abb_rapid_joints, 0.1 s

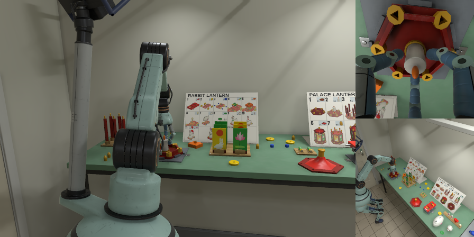R joints -34 31 84 -7 57 -52, 449 309 871, -1 -1 -100, 0 100 -1, 44, tips 0 -30 146, 26 15 146, -26 16 146. Torso joints 178. Base. Camera -559 -542 1274, 78 59 -21, 60 -80 -4
MoveAbsJ [-34.0,31.2,83.8,-7.3,56.8,-52.4], vmax, fine, tool0;
g_MoveTo 44.3;
Set_thumb [0.0,-29.6,146.3];
Set_index [26.2,15.3,146.1];
Set_middle [-26.2,15.7,146.1];
Set_torso [177.8];
Set_base [0.0,0.0,0.0];

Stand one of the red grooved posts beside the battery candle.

MoveAbsJ [-34.4,29.1,81.9,-7.1,60.8,-52.5], vmax, fine, tool0;
g_MoveTo 45.3;
Set_thumb [0.0,-30.0,146.3];
Set_index [26.8,15.8,146.1];
Set_middle [-26.4,14.9,146.0];
